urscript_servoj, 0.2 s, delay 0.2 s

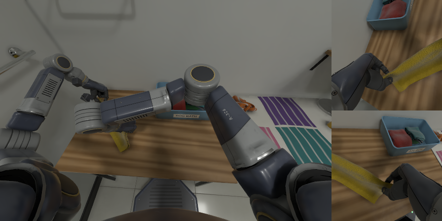R joints -26 95 -96 79 74 -98 154, 352 200 160, -1 36 -93, 70 -66 -27, 0, tips 14 38 124, 16 55 125, 7 45 63, -10 43 56, -22 42 51. L joints 56 74 -63 69 82 -95 -37, 514 350 160, -27 14 -95, -63 72 28, 0, tips 17 -36 124, 17 -53 124, 7 -45 62, -10 -43 56, -22 -42 51. Torso joints 500. Base. Head 0 52. Camera 109 2 614, 61 0 -79, 0 -100 0
servoj([-0.4591, 1.6579, -1.6741, 1.3759, 1.2932, -1.7027, 2.6919]) # right
rq_move(255) # right
set_thumb([0.014, 0.038, 0.124]) # right
set_index([0.016, 0.055, 0.125]) # right
set_middle([0.007, 0.045, 0.063]) # right
set_ring([-0.010, 0.043, 0.056]) # right
set_little([-0.022, 0.042, 0.051]) # right
servoj([0.9758, 1.2932, -1.1056, 1.2101, 1.4387, -1.6653, -0.6436]) # left
rq_move(255) # left
set_thumb([0.017, -0.036, 0.124]) # left
set_index([0.017, -0.053, 0.124]) # left
set_middle([0.007, -0.045, 0.062]) # left
set_ring([-0.010, -0.043, 0.056]) # left
set_little([-0.022, -0.042, 0.051]) # left
set_torso([0.500])
set_base([0.000, 0.000, 0.0000])
set_head([0.0003, 0.9084])

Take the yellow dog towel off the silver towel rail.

servoj([-0.3612, 1.5915, -1.7341, 1.4237, 1.2259, -1.6177, 2.6776]) # right
set_thumb([0.016, 0.052, 0.119]) # right
set_index([0.018, 0.043, 0.120]) # right
set_middle([0.006, 0.045, 0.063]) # right
set_ring([-0.010, 0.042, 0.056]) # right
set_little([-0.021, 0.042, 0.051]) # right
servoj([0.8931, 1.2486, -1.1631, 1.1429, 1.4018, -1.5580, -0.6431]) # left
set_thumb([0.016, -0.048, 0.120]) # left
set_index([0.018, -0.044, 0.120]) # left
set_middle([0.006, -0.044, 0.063]) # left
set_base([0.000, 0.000, 0.0004])
